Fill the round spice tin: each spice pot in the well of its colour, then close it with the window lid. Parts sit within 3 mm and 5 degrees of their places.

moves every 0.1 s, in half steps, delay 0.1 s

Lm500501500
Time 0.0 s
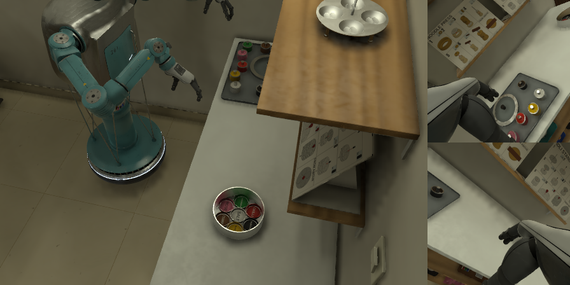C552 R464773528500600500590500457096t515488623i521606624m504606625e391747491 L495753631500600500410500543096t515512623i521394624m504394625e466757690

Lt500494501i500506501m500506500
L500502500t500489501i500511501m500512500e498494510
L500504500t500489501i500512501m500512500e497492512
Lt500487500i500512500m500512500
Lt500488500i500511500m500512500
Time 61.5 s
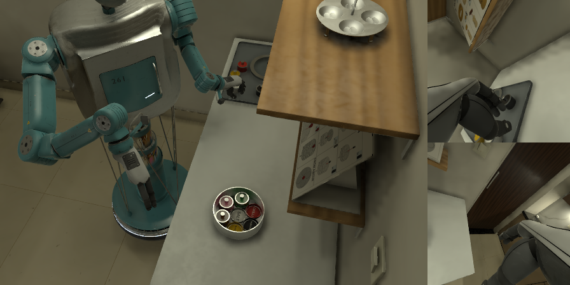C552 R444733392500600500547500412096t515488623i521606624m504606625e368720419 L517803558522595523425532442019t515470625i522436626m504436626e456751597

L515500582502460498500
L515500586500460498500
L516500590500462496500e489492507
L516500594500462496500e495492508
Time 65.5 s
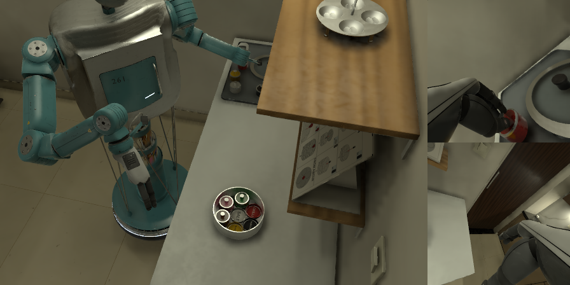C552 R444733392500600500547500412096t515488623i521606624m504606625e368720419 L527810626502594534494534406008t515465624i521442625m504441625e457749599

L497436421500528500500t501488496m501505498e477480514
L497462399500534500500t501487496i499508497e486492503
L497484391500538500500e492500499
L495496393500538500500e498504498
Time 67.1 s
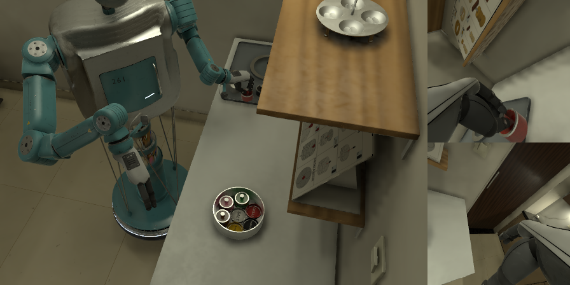C552 R444733392500600500547500412096t515488623i521606624m504606625e368721419 L526796555531594516417535457008t515465624i521443625m504441625e462747602

L498500426500540500500e537504495
L498500426498540500500e539502493
L498500426498540500500e541502491
L498498426500540500500
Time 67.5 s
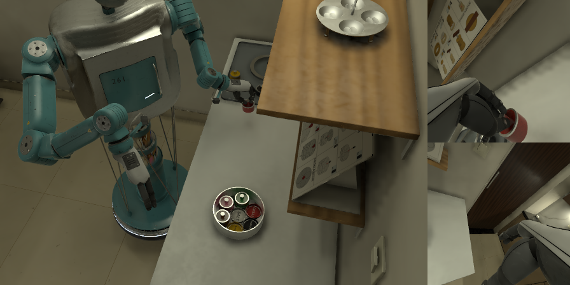C552 R444733392500600500547500412096t515488623i521606624m504606625e368721419 L527796538534594507408534482008t515465624i521443625m504441625e469748601

L498498426500540500500
L499500424498540502500
L499500424498540502500e552502482
L498500426500540500500e556500479
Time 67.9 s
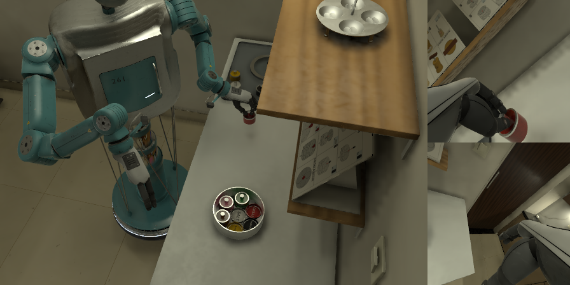C552 R444733392500600500547500412096t515488623i521606624m504606625e368720419 L526796520534594496407534513008t515465624i521443625m504441625e478749598

L499498424500540500500e554500477
L501498422500540500500e553500472
L501500422498540500500e555498469
L499500420498540502500
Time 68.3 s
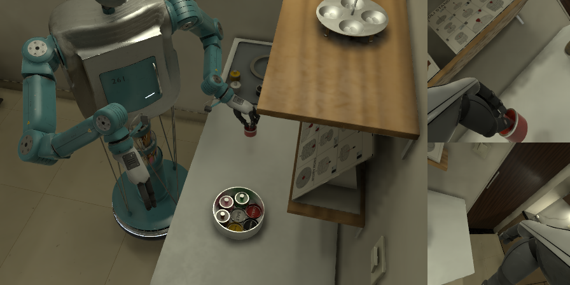C552 R444733392500600500547500412096t515488623i521606624m504606625e368720419 L527796503532594486415534539008t515465624i521443625m504441625e490749593

L499498418500540502500
L499498416500540500500
L499498414498540500500
L500498412498540502500
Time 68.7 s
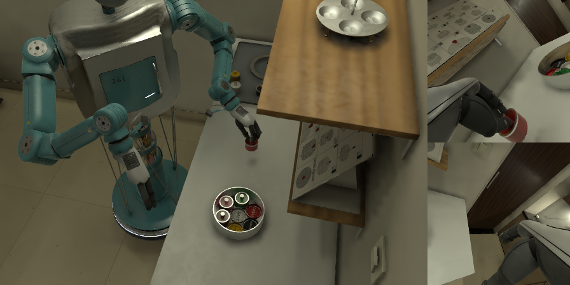C552 R444733392500600500547500412096t515488623i521606624m504606625e368720419 L527796486526594478429534562008t515465624i521443625m504441625e501749585

L500498408500540500500
L500500402500540500500
L499500396500540502500
L497498391500538502500e546488410
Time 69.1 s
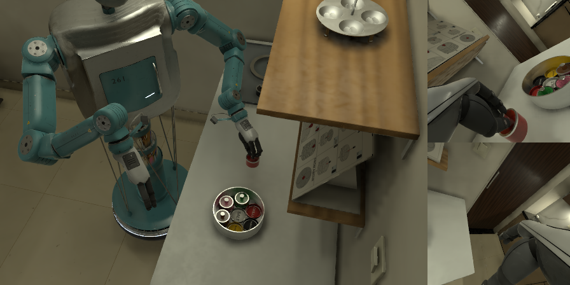C552 R444733392500600500547500412096t515488623i521606624m504606625e368720419 L527796466519594472450534580008t515465624i521443625m504441625e512749572

L498498387498538500500e541484401
L500502386498534500500
L500506388500530502500
L498510403500524502500
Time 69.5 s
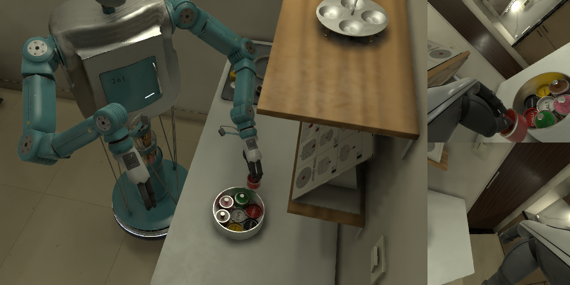C552 R444733392500600500547500412096t515488623i521606624m504606625e368720419 L527797443511594468473534590008t515465624i521443625m504441625e520746552

L498516432
L497518462498504500500
hold
L498502498
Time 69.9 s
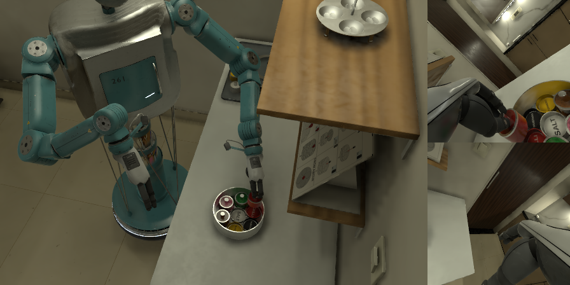C552 R444733392500600500547500412096t515488623i521606624m504606625e368720419 L527799428506594467482534592008t515465624i521443625m504441625e521745536

hold
hold
L498520500504500498500i500506498
L498542500508500495500
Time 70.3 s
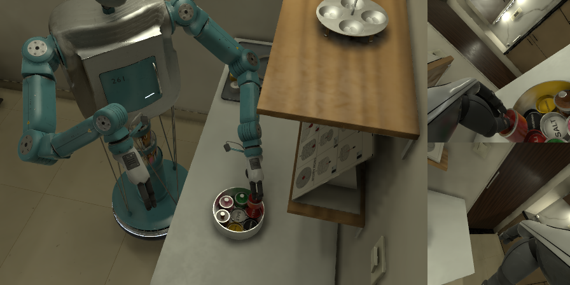C552 R444733392500600500547500412096t515488623i521606624m504606625e368720419 L527800427507594466483535592008t515465624i521443625m504441625e520745536

L498560500
L500568502
L500560502
L498542500
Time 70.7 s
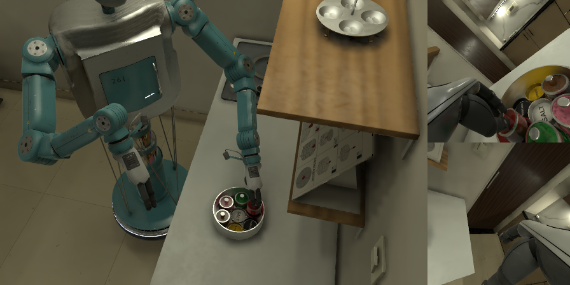C552 R444733392500600500547500412096t515488623i521606624m504606625e368720419 L527811427509595470484531593008t515465624i521443625m504441625e516749532

L498520500
L500506500
hold
hold
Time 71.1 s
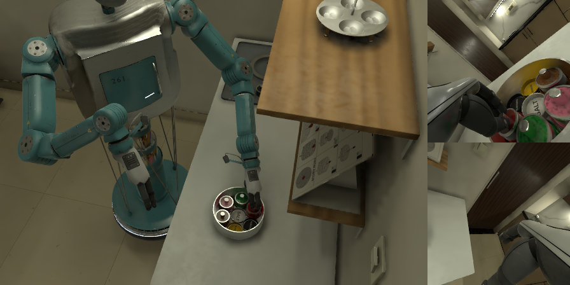C552 R444733392500600500547500412096t515488623i521606624m504606625e368720419 L527817427509595469484532593007t515464624i521442625m504441625e514750530

Lt501490497i499505498m500504498
Lt500497499i500502499m500501499
Lt500501500i500499500m500499500
Lt500502500i500499500m500499500
Lt500502500i500498500m500498500
Lt500502500i500498500m500498500
Lt500504500i500496500m500496500
Lt500503500i500497500
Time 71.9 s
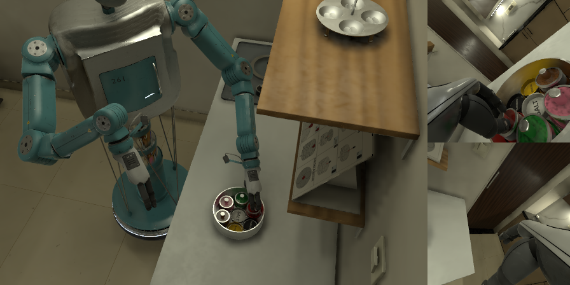C552 R444733392500600500547500412096t515488623i521606624m504606625e368720419 L527817427509595470484531593012t515467624i522440625m504439626e514750530

hold
Lt500502500
L500498500
L500480500
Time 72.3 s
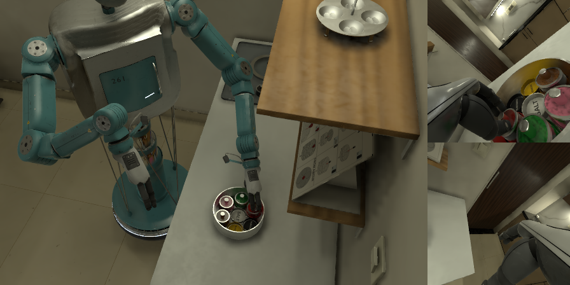C552 R444733392500600500547500412096t515488623i521606624m504606625e368720419 L527817427509595470484532593018t515469624i522437625m504435626e514750530

L500460504500498500500
L498442526500490500500m500501500
L497436554500482500500
L497452582500472500500e496514592
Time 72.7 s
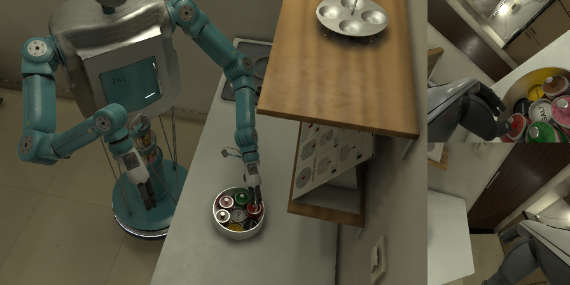C552 R444733392500600500547500412096t515488623i521606624m504606625e368720419 L526808431510595470479531593019t515470624i522436625m504436626e516750535

L498476598500464500500e482520597
L495492602500460500500
L496498596500460498500
L496502590500460498500
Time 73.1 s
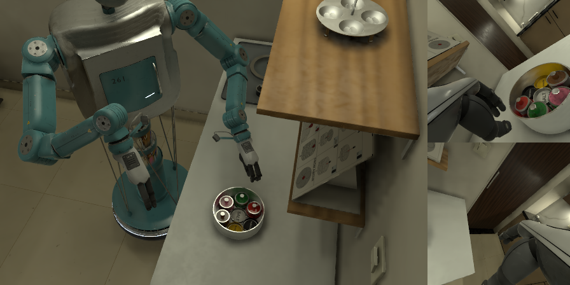C552 R444733392500600500547500412096t515488623i521606624m504606625e368721419 L525802451517595473457532584019t515470624i522436625m504436626e512754554

L497504586500460498500
L495504582500460500500
L495504578500460500500
L496504574500460498500e453512538
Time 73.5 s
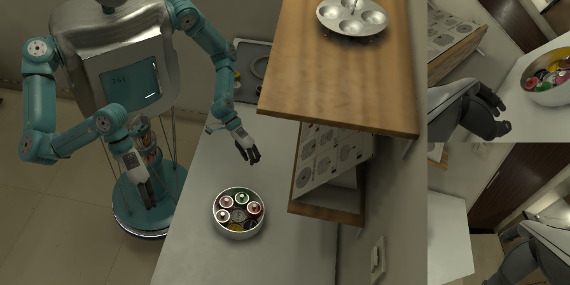C552 R444733392500600500547500412096t515488623i521606624m504606625e368720419 L524802469525595479435532568019t515470624i522436625m504436626e501758568

L496502572500460498500
L494502570500462500500
L496502568502462500500
L496502568502460498500
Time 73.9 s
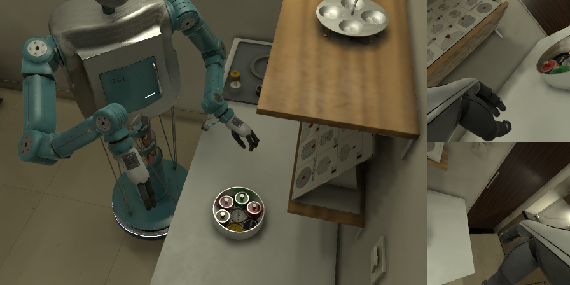C552 R444733392500600500547500412096t515488623i521606624m504606625e368720419 L524802482530594485420533550019t515470624i522436625m504436626e491760575

L496502566500460498500
L496502564500460500500
L496500564500462500500e461504513
L496502564500462498500e463502511
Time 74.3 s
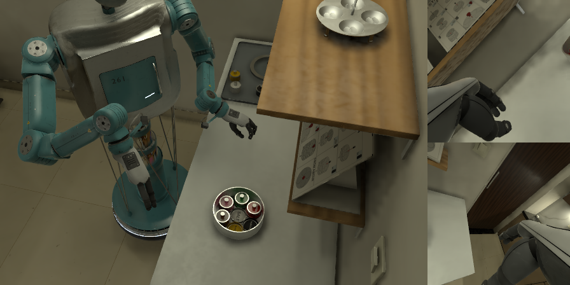C552 R444733392500600500547500412096t515488623i521606624m504606625e368720419 L523803497533594494409533525019t515470624i522436625m504436626e480762579

L499502562500460498500e461502507
L499500562500460498500e461504505
L497500562500462500500
L497500562500462500500
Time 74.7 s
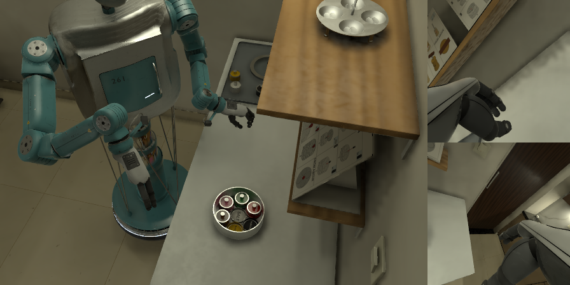C552 R444733392500600500547500412096t515488623i521606624m504606625e368720419 L522803512534594504406534495019t515470624i522436625m504436626e472762581

L499500562502460500500
L499500562502460498500
L499500562500460498500
L498502564500462500500e476498502
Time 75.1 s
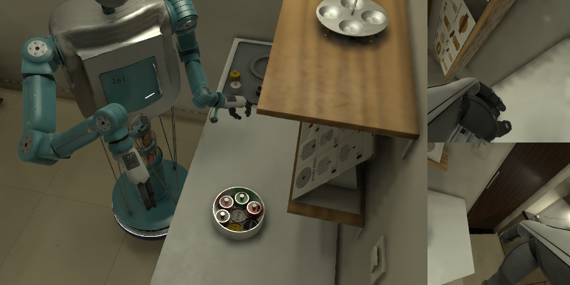C552 R444733392500600500547500412096t515488623i521606624m504606625e368721419 L521802524532594513410534472019t515470624i522436625m504436626e464762582

L498500564500462500500e480498502
L500500564500460498500e480498500
L498500564500460498500
L498500566500462500500
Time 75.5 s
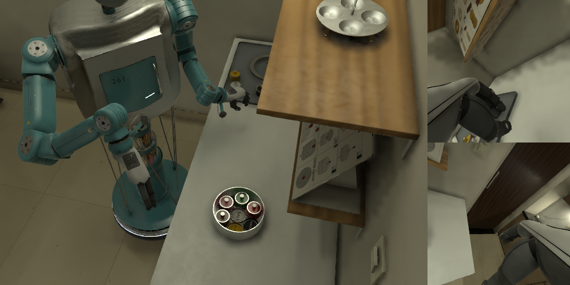C552 R444733392500600500547500412096t515488623i521606624m504606625e368721419 L521803540527594522424535445019t515470624i522436625m504436626e459762582

L500500566500462500500
L500500568500460500500
L498500570502460500500
L498500572502462500500e490498503
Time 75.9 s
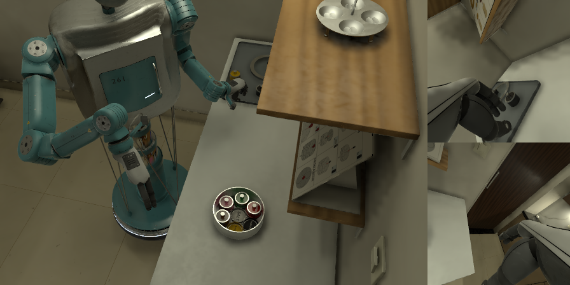C552 R444733392500600500547500412096t515488623i521606624m504606625e368720419 L520803554520594528443534425019t515470624i522436625m504436626e454761582

L500500574500462498500e494496505
L501500576500460498500
L499500580500460500500
L499500584500462500500
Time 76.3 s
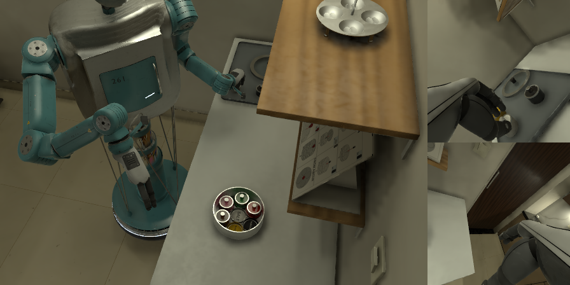C552 R444733392500600500547500412096t515488623i521606624m504606625e368721419 L519803570511594533467534412019t515470624i522436625m504436626e452761582

L498500588500462500500
L500500596500462498500e501494512
L499500600500462498500e505492516
L499506604502464500500e507492515
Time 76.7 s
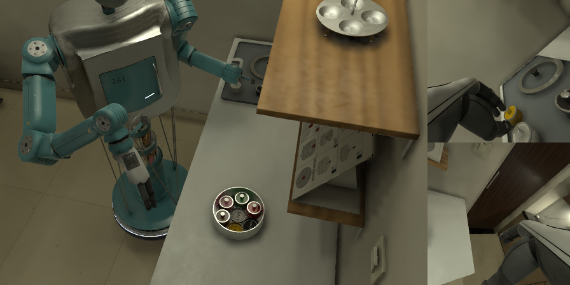C552 R444733392500600500547500412096t515488623i521606624m504606625e368721419 L518803590502594534493534406019t515470624i522436625m504436626e450760583

L500514598502470500500e507492513
L500522574500480500500
L498526546
L498518520500498498500
